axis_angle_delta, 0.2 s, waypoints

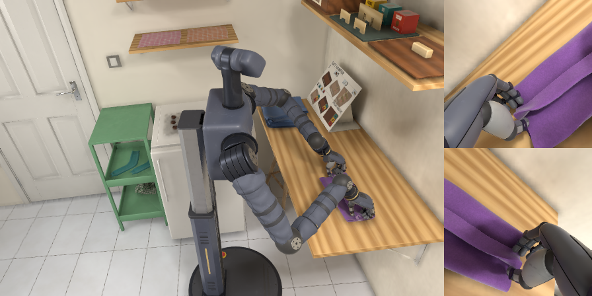R 547 -71 35, -1 -1 -100, 99 16 -1, 26, tips 15 26 124, 21 67 125, 4 67 125, -13 67 122, -28 69 109. L 504 173 36, -1 0 -100, -99 -10 1, 25, tips 15 -27 124, 21 -67 125, 4 -67 125, -12 -67 122, -28 -69 109. Base. Camera 110 -1043 1103, -9 80 -59, 100 6 -7

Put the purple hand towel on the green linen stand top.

right position: -0.1 0.0 0.0; gripper: 2.5; thumb: 0.0 0.1 0.0; index: 0.0 0.0 0.0; middle: 0.0 -0.1 0.0; ring: 0.0 0.0 0.0; little: 0.0 0.0 0.0
left position: -0.1 0.0 0.0; gripper: 2.4; thumb: 0.0 -0.1 0.0; index: 0.0 0.1 0.0; middle: 0.0 0.1 0.0; ring: 0.0 -0.1 0.0; little: 0.0 0.0 0.0
base: 0.0 0.0 0.0
